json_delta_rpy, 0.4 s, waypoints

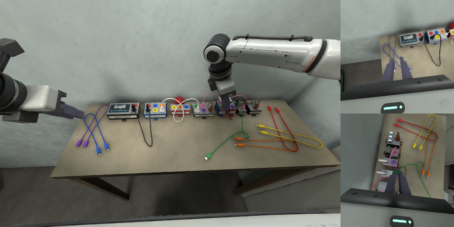R 508 -258 952, 0 -41 -91, -100 0 1, 12. L 411 291 1036, 46 0 -89, 0 -100 -1, 21. Base. Head -2 50. Camera 147 -3 1339, 65 -3 -76, -4 -100 0

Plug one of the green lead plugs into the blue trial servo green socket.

{"right": {"position": {"x": 17.1, "y": 10.0, "z": 0.9}, "rotation": {"roll": 0.0, "pitch": -0.1, "yaw": 0.0}, "grip": 0.00}, "left": {"position": {"x": 0.0, "y": 0.2, "z": -0.1}}, "base": {"forward": 0.1, "left": 0.0, "turn_left": 0.0}}
